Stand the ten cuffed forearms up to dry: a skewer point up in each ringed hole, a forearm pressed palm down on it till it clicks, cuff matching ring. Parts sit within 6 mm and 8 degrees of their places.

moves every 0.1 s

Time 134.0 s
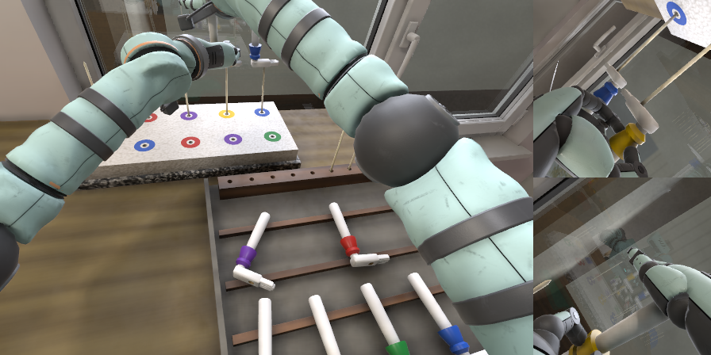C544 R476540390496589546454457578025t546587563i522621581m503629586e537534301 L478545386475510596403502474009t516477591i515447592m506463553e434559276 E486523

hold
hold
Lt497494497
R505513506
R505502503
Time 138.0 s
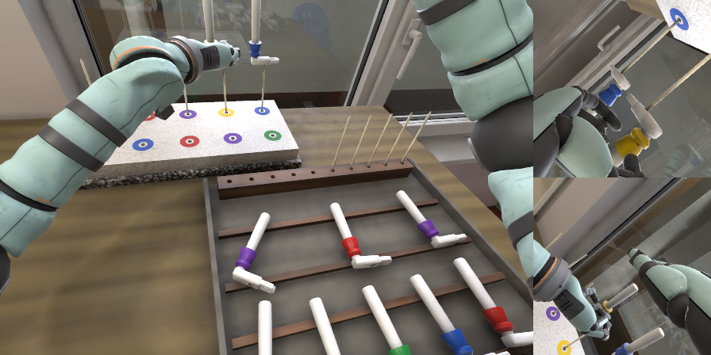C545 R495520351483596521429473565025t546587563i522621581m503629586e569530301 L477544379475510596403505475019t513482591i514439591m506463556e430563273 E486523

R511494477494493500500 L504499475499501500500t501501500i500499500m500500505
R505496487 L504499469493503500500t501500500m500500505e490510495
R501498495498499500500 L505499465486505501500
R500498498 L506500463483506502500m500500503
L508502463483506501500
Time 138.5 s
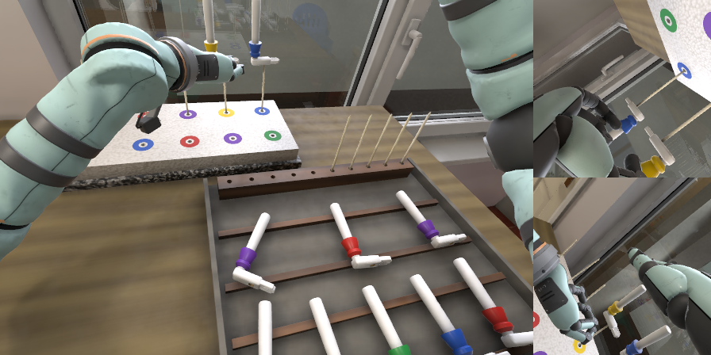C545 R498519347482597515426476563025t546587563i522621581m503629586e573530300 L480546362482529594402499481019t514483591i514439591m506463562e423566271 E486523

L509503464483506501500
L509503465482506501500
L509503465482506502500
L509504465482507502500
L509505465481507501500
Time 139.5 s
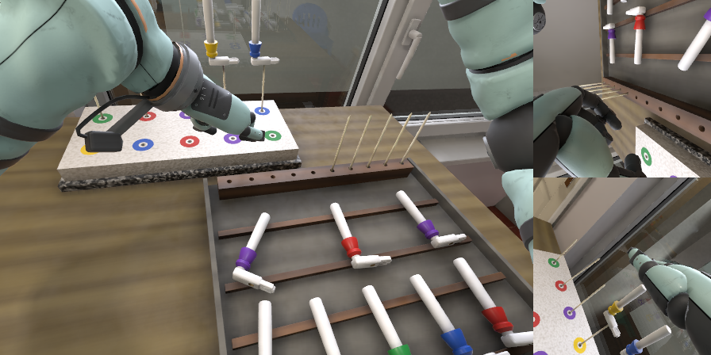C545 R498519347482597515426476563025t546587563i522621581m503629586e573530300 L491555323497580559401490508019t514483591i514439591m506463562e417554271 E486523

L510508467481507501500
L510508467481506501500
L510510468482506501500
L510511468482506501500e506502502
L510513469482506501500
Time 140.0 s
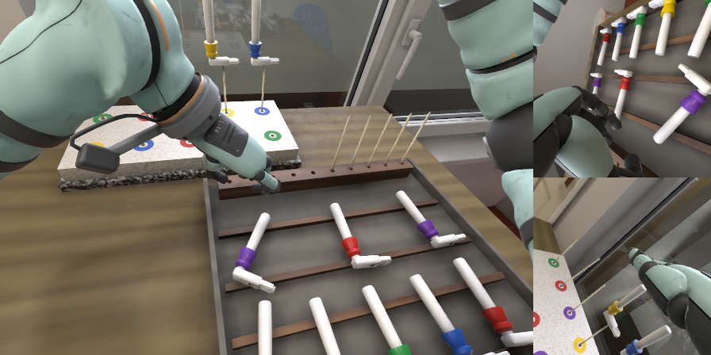C545 R498519347482597515426476563025t546587563i522621581m503629586e573530300 L497562305500595530403493523019t514483591i514439591m506463562e417551271 E486523

L509516471482506501500
L508520475482506501500
L506524479483506501500
L503524487488504501500
L501520495493503501500
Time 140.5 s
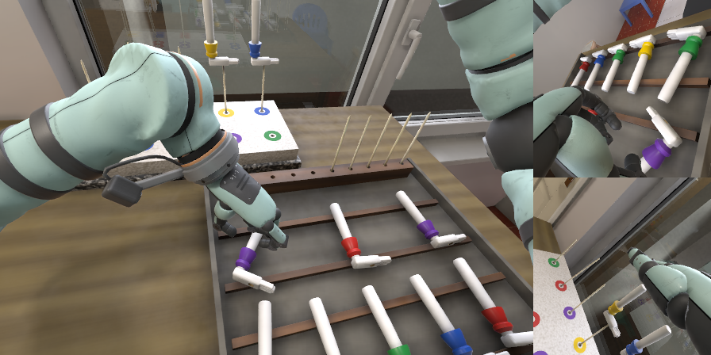C545 R498519347482597515426476563025t546587563i522621581m503629586e572530300 L500574294500600502406499533019t514483591i514439591m506463562e420557272 E486523

L500511498
L500503498499500500500
hold
L500498499
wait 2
R499498499 L499498500
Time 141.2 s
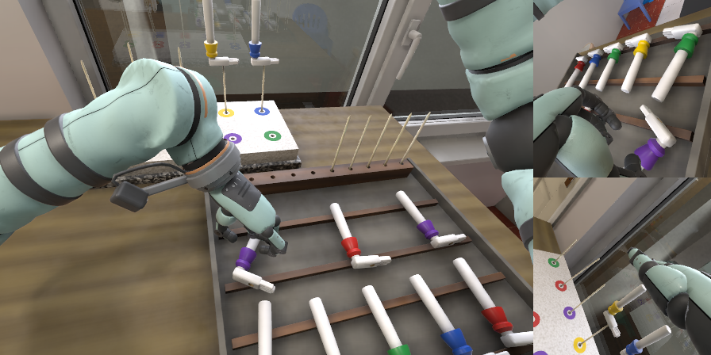C545 R498519347482597515426476563025t546587563i522621581m503629586e573530300 L500577294499600500406499534019t514483591i514439591m506463562e420559272 E486523

R498497499
hold
L500498499
hold
hold
L500510499
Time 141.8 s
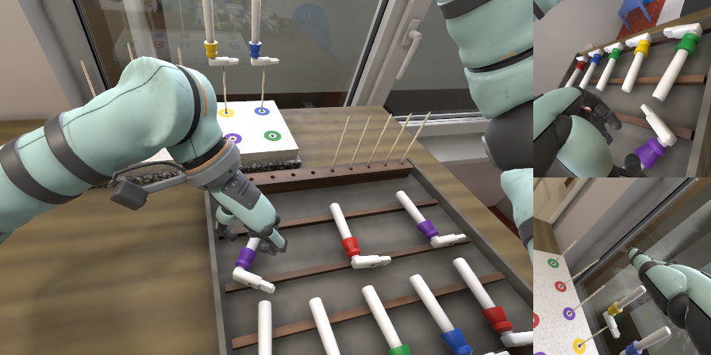C545 R497519347482597515426476563025t546587563i522621581m503629586e572529300 L500576294499600500406499534019t514483591i514439591m506463562e420559272 E486523

L501521499500500499500
L501521499
L500517499
L500511499
L500507499
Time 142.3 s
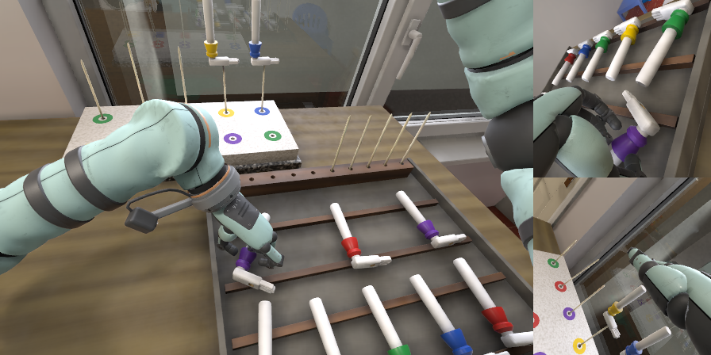C545 R497519347482597515426476563025t546587563i522621581m503629586e572529300 L501587294500600500406500534019t514483591i514439591m506463562e420566270 E486523

hold
L500500499
Lm499500501
hold
Lt500497500i500502500
L499500499t501495500i500505501m500500501
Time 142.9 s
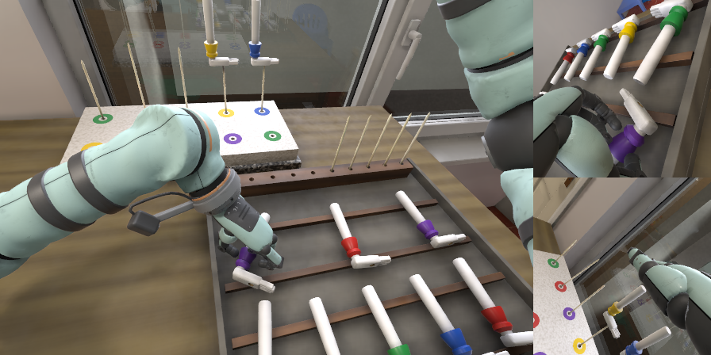C545 R497519347482597515426476563025t546587563i522621581m503629586e572529301 L501588294500600500406500534018t514482591i514439591m505463561e421567270 E486523

L499500498500501501500
Lt500501500i501505500
L499500499500500500500i501506500
Li501506500
Li500505500
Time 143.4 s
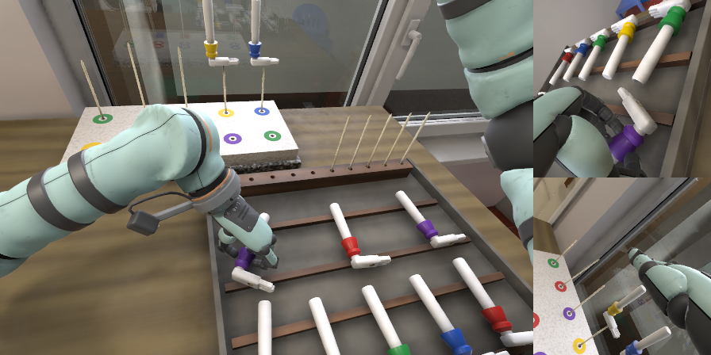C545 R497519347482597515426476563025t546587563i522621581m503629586e572529301 L500588294500600500406500534013t514481591i515447592m505463561e420567270 E486523

Lt500498499i500502498
Lt501494498i501504497m500500499
Lt501491498i502507496m500500497
hold
Lt500492497i501508497m500500497
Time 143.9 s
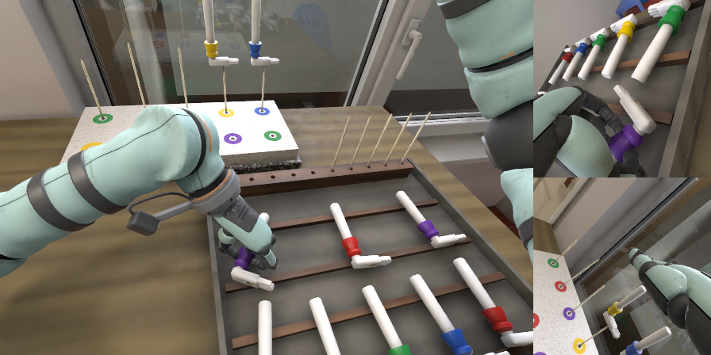C545 R497519347482597515426476563025t546587563i522621581m503629586e572529300 L500588294500600500406500534009t515478591i516449591m505463558e420567270 E486523

Lt500492497
Lm500500497
Li501509496
hold
Lm500500498
R502500500 L501497499
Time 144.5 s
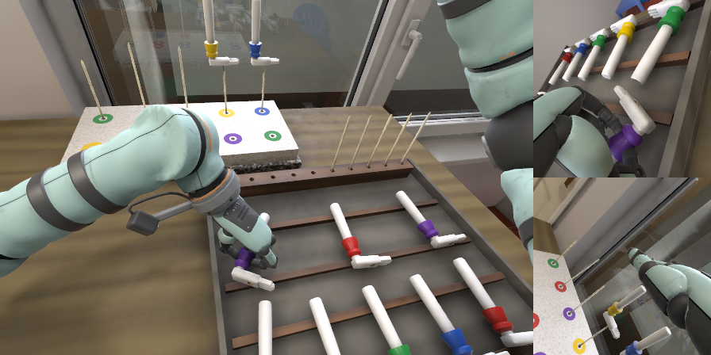C545 R497519347482597515426476563025t546587563i522621581m503629586e572529300 L500588294500600500406500534009t514477591i515448592m505463555e420567270 E486523

R509508503501498501500 L501486499
R517516506502496502500 L500473500501500500500t500495497i501508497m500499499
R524524509502495503500 L499465504507498500500t500497498i501505498e499483504
R528529511502495504500 L497463510513496499500t500498498
R527528511503495504500 L493468519516495499500m500500501
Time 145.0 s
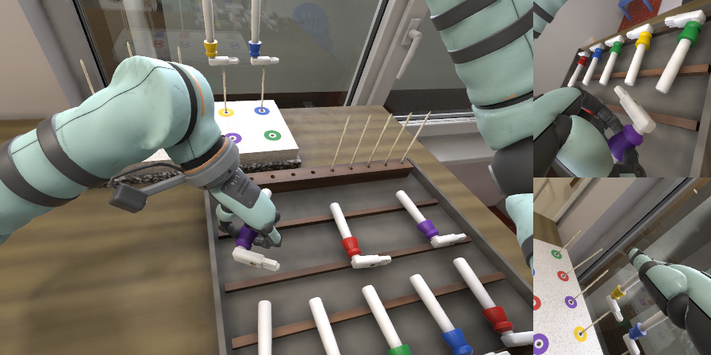C545 R505528351477596517423472557025t546587563i522621581m503629586e582541299 L500576296500600508405498532009t514477591i515447592m505462553e420558271 E486523

R524525509502496503500 L491474526517495499500
R519520507501497502500 L491479530517495499500
R514515505501497501500 L490482533517495499500
R508507503 L490485534518495499500t500497498i501507497
L490487534518495499500t500496498i501508497m500500499
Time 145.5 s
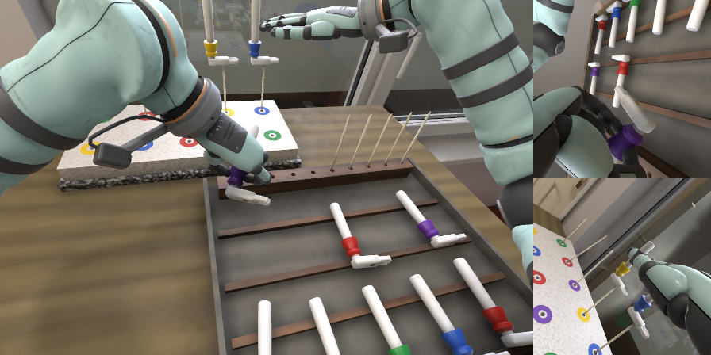C545 R517540356471594518421466551025t546587563i522621581m503629586e590550296 L495563315499591542403490520009t514477591i515447592m505462554e419554272 E486523

L489488534518495499500t500495497i502509496
L489489535518495499500t500494497
L490489535518495499500t500493496i502510495
L490489535518495499500e508513500
L491489535518495499500t500494497
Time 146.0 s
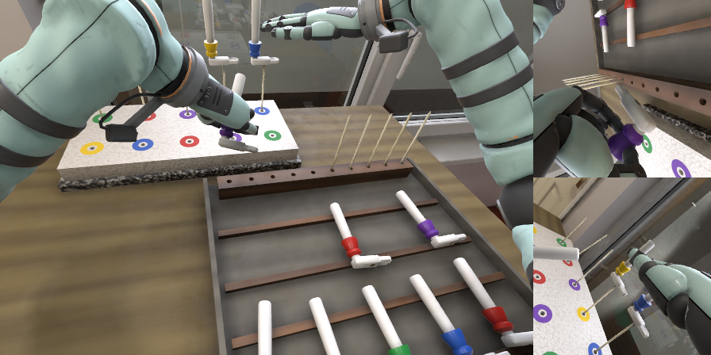C545 R517540356472594518421466551025t546587563i522621581m503629586e590550296 L489557337496573568401488507009t514477591i516448592m505463553e421558272 E486523

L491489535518495499500i501509496
L490489533517495499500
L491489531516495499500
L493489525514496499500
L495491519511497499500
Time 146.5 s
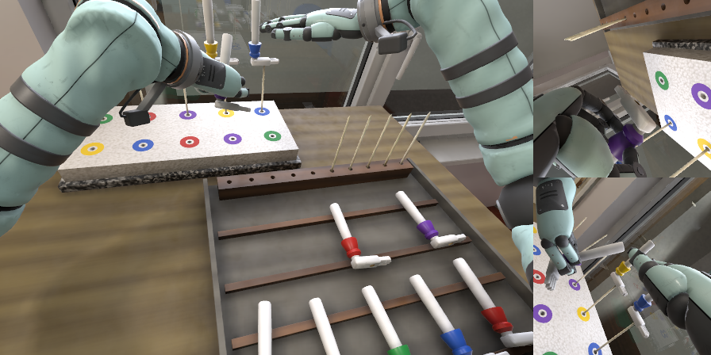C545 R517540356472594518421467551025t546587563i522621581m503629586e590550296 L485550355490550586401489495009t514477591i515448592m505463553e424561272 E486523

L497494510507498500500
hold
Lt500496498i501507497
Lt499499498i500505498
hold
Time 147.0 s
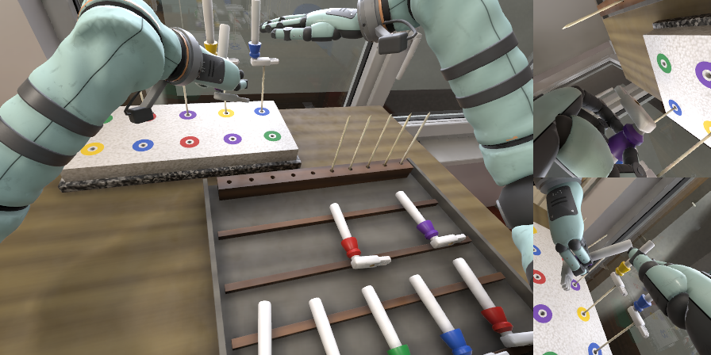C545 R517540356472594518421466551025t546587563i522621581m503629586e590550296 L484549358489545589401489493009t514477591i515448592m505463553e425561272 E486523

Lm500500501
Lt500498499
hold
L499499497
hold
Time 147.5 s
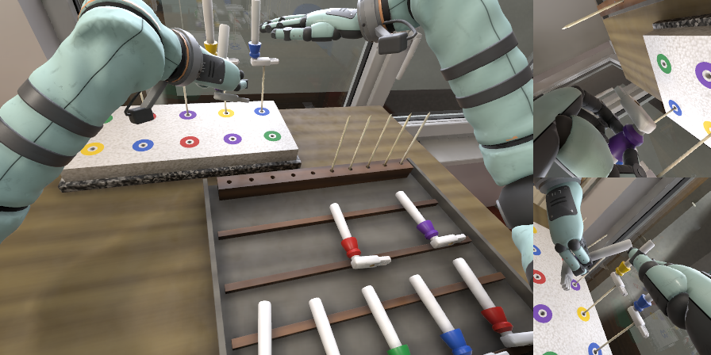C545 R517540356472594518421466551025t546587563i522621581m503629586e590550296 L484549358489545589401489493010t514478591i515448592m505463554e425562272 E486523

hold
L500498499
B500505500
B501517501
R496498497501500500500 B502531501
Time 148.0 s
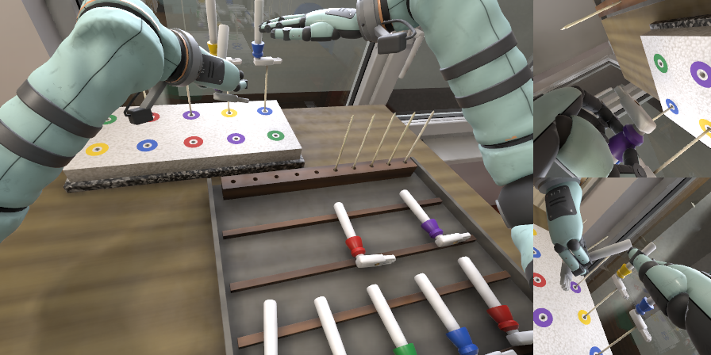C545 R516541356471594518421466551025t546587563i522621581m503629586e589550296 L483549358488545589401489493010t514478591i515448592m505462554e424562272 E486523

B502540501
B501540501
L500498498 B501530500
hold
R509500501
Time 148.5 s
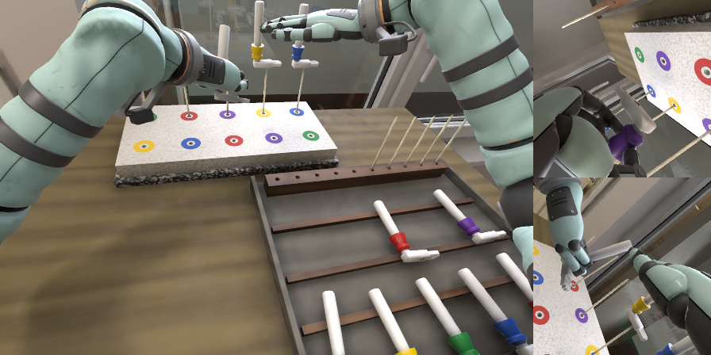C545 R517540356472594519421466551025t546587563i522621581m503629586e592550297 L485549358489545589401490493010t514478591i515448592m505462554e427562273 E486523

hold
hold
hold
hold
hold
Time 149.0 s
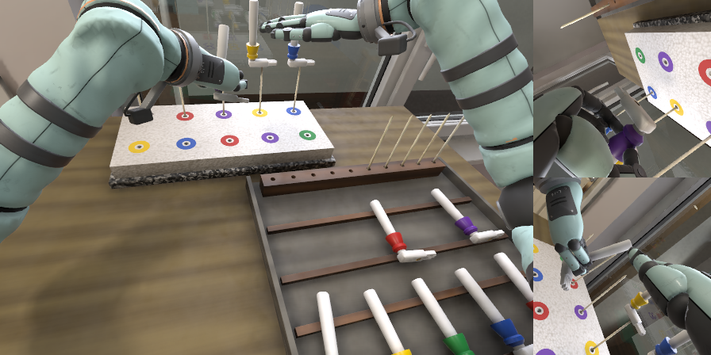C545 R517540356471594519421466551025t546587563i522621581m503629586e590550296 L484549358489545589401490493010t514478591i515448592m505462554e425562272 E486523

hold
hold
hold
E498499
E484496
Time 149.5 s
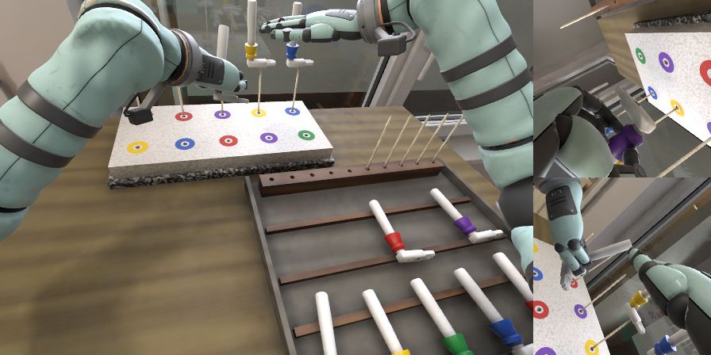C545 R516541356471594518421466550025t546587563i522621581m503629586e589550297 L483549358488545589401489492010t514478591i515448592m505462554e424562272 E485523

E464491
E452488
E459490
hold
hold
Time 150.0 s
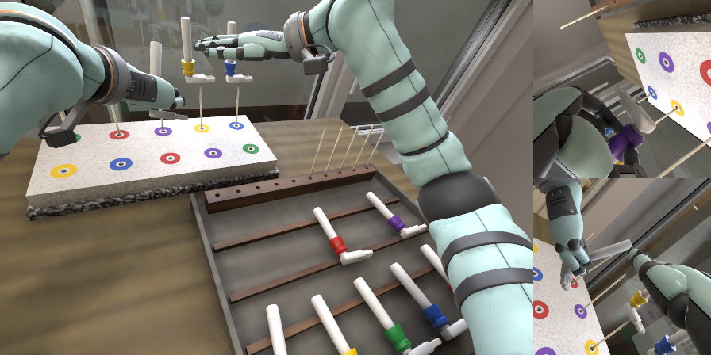C540 R492542356468594513413466535025t546587563i522621581m503629586e575552311 L460551352473545585404489475010t514478591i515448592m505462554e417563257 E475520

hold
hold
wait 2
R490488498501502500500 L503489491503499500500
R481477496502504500500 L508479482507498501500
R478465491503506499500 L516476473509497501500
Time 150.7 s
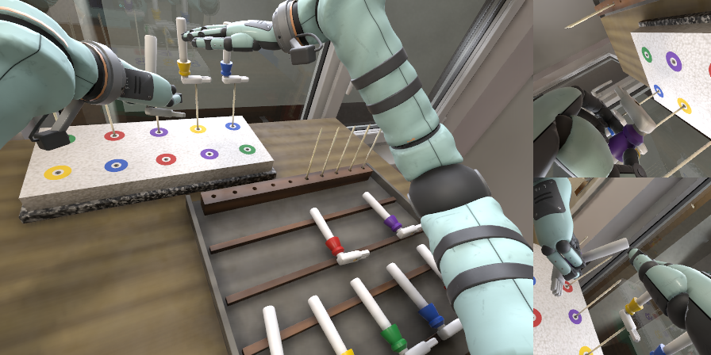C540 R488538356469594515414466537025t546587563i522621581m503629586e571549312 L461547349471540587404490472010t514478591i515448592m505462554e416563256 E474520

R479455487503508500500 L525477469510497501500
R480450489503509500500 L534480478511497501500t499497498
R478451495504510500500 L535483495511497502500i501505498
R472456505504510500500 L515488519510497502500t499498498
R466464515505510500500 L492491538510497501500t500498498i501506498
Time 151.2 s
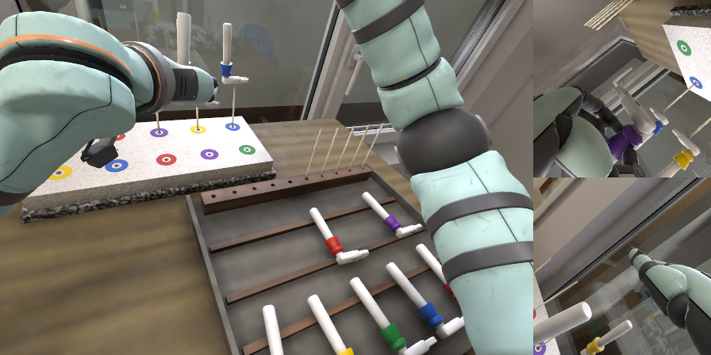C540 R475513355473593525421464549025t546587563i522621581m503629586e555530312 L475537345464522591407494465009t514477591i515447592m505462554e422564259 E474520

R460480523505511499500 L475492543510498501500t500497498
R458494528505511500500 L467491540509498501500t500496498i501508497m500500499
R460508530506512500500 L462491537509498501500t500495497
R463519529506512500500 L460491534509498501500t500494497i502509496
R469527524506512500500 L462492529507498501500t500493496i502510495
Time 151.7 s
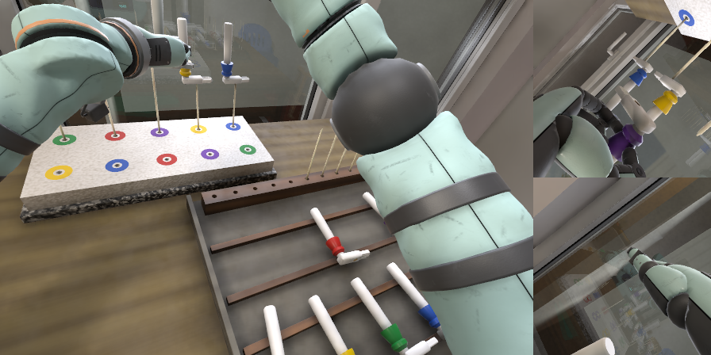C540 R454512370481591537433461562025t546587563i522621581m503629586e529521304 L458532367460506592408498460009t514477590i515448592m505462553e423558260 E474520

R476530518506511500500 L465495523506498501500
R486528511505508500500 L475503514t500494497
R494524505503505500500 L486510506503499500500i501509496
R499514501502503500500 L495508501t500495497i501508496
L499502499t500498498i501506498
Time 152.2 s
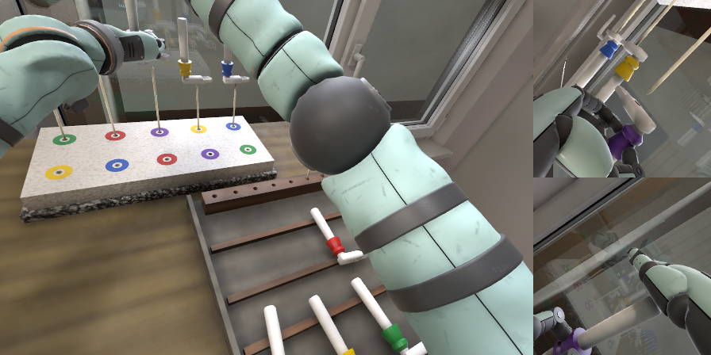C540 R446525377487588545441456568025t546587563i522621581m503629586e522526302 L447535375458500591409500458009t514476590i515447592m505463553e422556260 E474520

R502499497500500500500 Lt500499498i501505498
hold
Lm500500501
hold
R502500497
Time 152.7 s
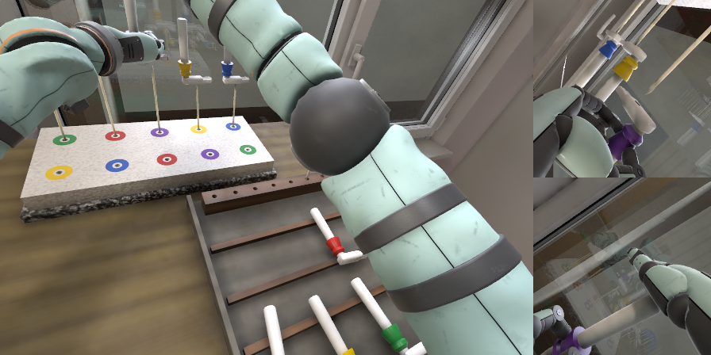C540 R446525377487588545441457568025t546587563i522621581m503629586e522526302 L447535375458500591409500458010t514477590i515447592m505463554e422556260 E474520

R503500497 L502499498
hold
hold
hold
R499507500 L501502499499494500500
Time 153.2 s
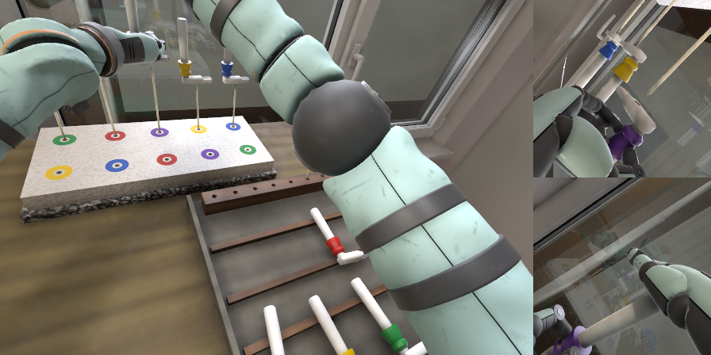C540 R447526377487588545441456568025t546587563i522621581m503629586e522527303 L447535375457500590410500457010t514477590i515447592m505463554e422557260 E474520

R497515503 L501505499499489499500
R497517503 L501506499499492499500i501506497
R499513500 L501506498t499497499i501507497
R500510498 L500505498t500498499i501506497
R501510497 L500504498i501505498
